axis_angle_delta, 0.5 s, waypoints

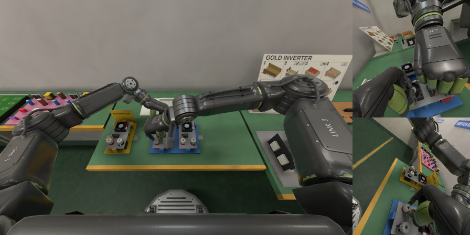R 344 82 55, 1 1 -100, 25 97 1, 3, tips 12 34 124, 18 59 125, 7 45 63, -10 43 56, -22 41 51. L 421 59 41, -40 -14 -90, -6 99 -13, 0, tips 19 -38 106, 19 -56 108, 6 -44 74, -10 -40 66, -21 -39 60. Base. Head 0 50. Camera 100 1 486, 64 0 -77, 0 -100 0

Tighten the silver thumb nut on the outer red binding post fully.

right position: -0.5 -0.1 1.9; rotation: -0.03 0.05 1.00 7.1; gripper: 1.5; thumb: 0.2 -0.9 0.0; index: -0.1 0.9 -0.1; middle: 0.0 -0.1 0.5; ring: 0.0 -0.3 0.3; little: 0.0 0.0 0.1
left position: -0.1 0.0 -0.5; rotation: 0.34 0.77 -0.54 0.1; gripper: 0.1; thumb: -0.4 0.3 0.3; index: 0.0 0.0 0.0; middle: 0.0 0.0 0.0; ring: 0.0 0.0 0.0; little: 0.0 0.0 0.0
base: 0.0 0.0 0.0
